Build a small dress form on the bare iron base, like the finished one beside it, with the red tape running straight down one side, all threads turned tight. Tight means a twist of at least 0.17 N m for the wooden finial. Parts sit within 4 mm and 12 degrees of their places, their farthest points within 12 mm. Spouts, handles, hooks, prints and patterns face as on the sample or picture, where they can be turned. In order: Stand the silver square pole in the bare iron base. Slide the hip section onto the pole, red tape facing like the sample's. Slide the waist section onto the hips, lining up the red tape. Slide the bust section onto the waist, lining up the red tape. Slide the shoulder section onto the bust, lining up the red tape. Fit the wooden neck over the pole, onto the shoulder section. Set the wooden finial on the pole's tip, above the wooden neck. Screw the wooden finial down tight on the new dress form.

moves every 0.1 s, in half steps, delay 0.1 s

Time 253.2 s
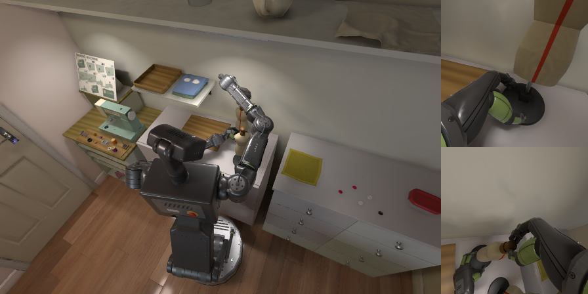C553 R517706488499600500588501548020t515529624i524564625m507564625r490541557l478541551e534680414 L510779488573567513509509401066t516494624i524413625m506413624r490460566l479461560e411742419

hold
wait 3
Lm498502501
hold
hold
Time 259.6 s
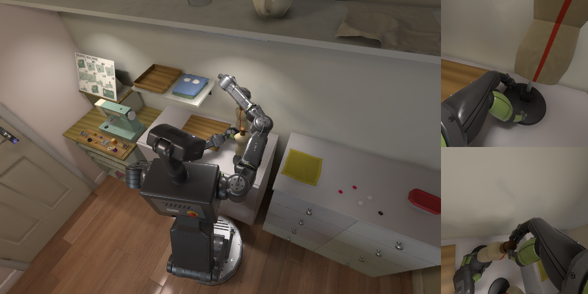C553 R516706489500600500588500547020t515530624i524565625m507564624r491541557l479541552e534679414 L510779488573567513509510401061t519490625i523414625m508414625r491459565l479460558e411742418

hold
Rr500501499
R496494499
hold
hold
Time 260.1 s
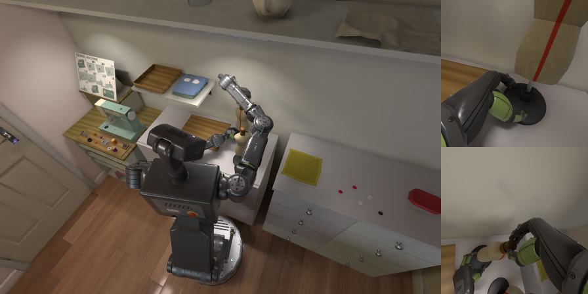C553 R516706489500600500588500548020t515530624i523565625m507564624r490542556l478542551e534679414 L510779488573567513509510401061t519490625i523414625m508414625r491459565l479460558e411742418

hold
R499498499500488500500t502510498i499494499m499496499
R499498499500472500500t500502500i500499500m500499500 L493516499
R499498499500446500500t500498500i500502500m500502500
R500498500499422501500t500497500i500503500m501503500 L493518499
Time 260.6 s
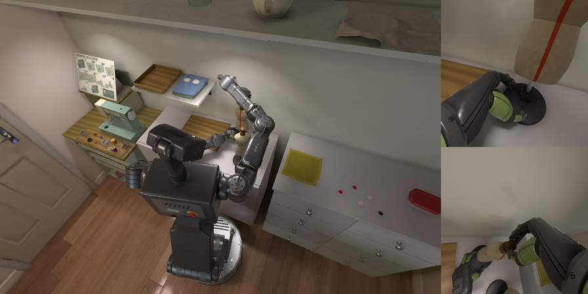C553 R516706489500600500583500556021t515529624i524565626m506564625r490542556l478542551e536679413 L510779488573567513509510401061t519490625i523414625m508414625r491459565l479460558e411742418

R500498500499412501500
R500500500501410501500e556516462
R499500501501408501500i500501500m500501500r500500503l500498502 L491520498e503502497
R499498501499408501500t500499500m499501500r500499504l501498503 L491520498
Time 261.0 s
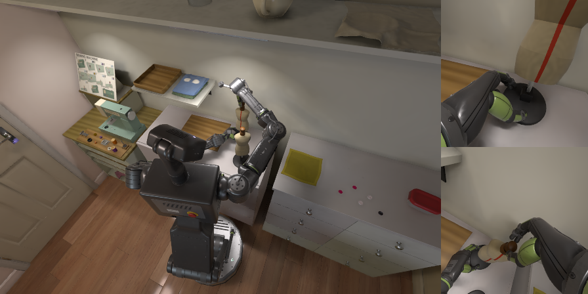C553 R516706489500600500535500594027t515526624i524568626m507567625r490542556l478542551e549682406 L510779488573567513509510401061t520490625i523414625m508414625r491459565l479460558e411742418

R499498501499410501500m499502500l501498505
R499504501500416500500t500499500r500497504
R499498501501446501500r500498504
Rl500500502
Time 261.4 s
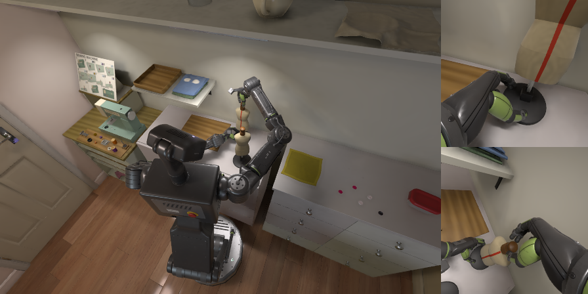C553 R517705489500600500471500596029t515525624i524569626m506569625r490541561l479539556e553686403 L510779488573567513509510401061t520490625i523414625m509414625r491459565l479460558e411742418

Rr500500502
R499498499501500499500r500500502l500500502
hold
Rt500505500i500494499m500495500r500501502l500500502
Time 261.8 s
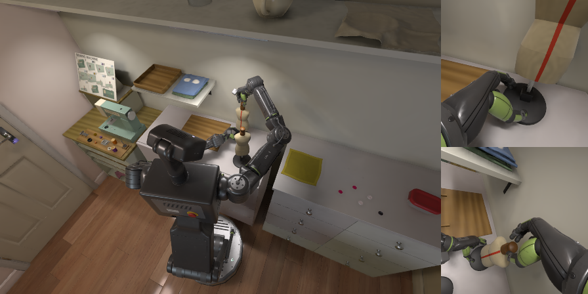C553 R517705490499600500462499593029t515525624i524569626m506569625r490539564l479539558e553686403 L510779488573567513509510401061t520490625i523414625m509414625r491459565l479460558e411742418

R503500500t500509500m500490500
R506502500t500504500i500494500m500496500
R506500500500502500500t500498500i500496500m500501500
R501502499499506499500t500501499i500501500m500498499
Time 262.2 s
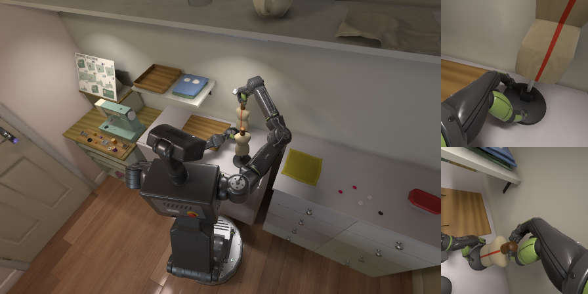C553 R518705490499600501462499592021t515528625i524563625m506565626r490540566l478539560e553686403 L510779488573567513509510401061t520490625i523414625m509414625r491459565l479460558e411742418

R499502499499514499500t501513497i499497499m500493498r500500498l501500499
R497500500500522500500t502522494i499494498m500489496r500500497l501500497
R499498499500536500500t502521494i499492497m500489496r500500497
R499498499500546500500i499492497m499488496r500500497l501500497
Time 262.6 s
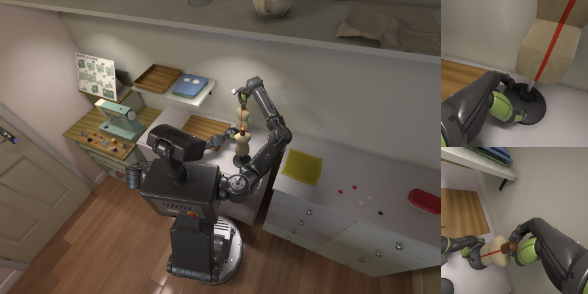C553 R518706490500600500471500596019t515530624i523562625m506565626r490540565l479539559e553686403 L510779488573567513509510401061t520490625i523414625m509414625r491459565l479460558e411742418

R499498499500550500500t501519494r500500497
R497498500500552500500r500500497l500500498
R497498500500552500500r500500497l500500498
R497498497500552500500
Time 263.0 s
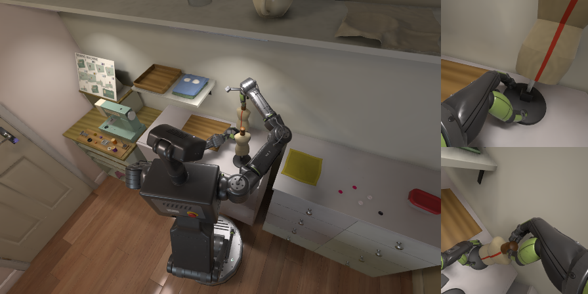C553 R518706489499600500507500600018t515530624i524561625m506565626r490540561l479539555e553684403 L510779488573567513509510401061t520490625i523414625m509414625r491459565l479460558e411742418

R497498497500552500500r500501497l500501498
R499498499501552499500e474482517
R497498500501552499500
R499498499500552500500m500488495r499501499l500501498
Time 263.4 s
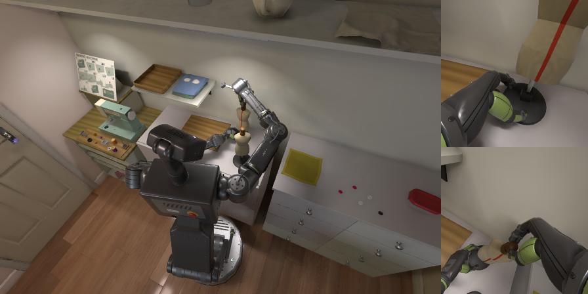C553 R518706489499600501544500590018t515530624i524561624m506565626r491541558l479540553e548682406 L510779488573567513509510401061t520490625i523414625m509414625r491459565l479460558e411742418

R499498499500550500500t502521493m500487495r499501499
R499498499499552499500t502519494m500488495l500501499
R499496499499552499500r500501499
R499496499500548500500
